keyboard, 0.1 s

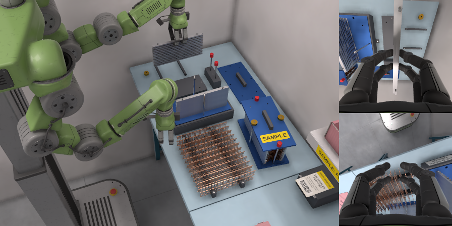R -46 1127 847, 0 100 -1, -3 1 100, 21, tips 18 -18 147, 18 18 146, -18 18 146, -18 -18 147. L 7 1004 1270, 0 100 0, -34 0 94, 5, tips 18 12 145, 18 -9 145, -18 -9 146, -18 12 145. Base. Camera 1278, -2 76 65, 100 3 0

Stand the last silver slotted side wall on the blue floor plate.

L> d6 r14 s11 x5
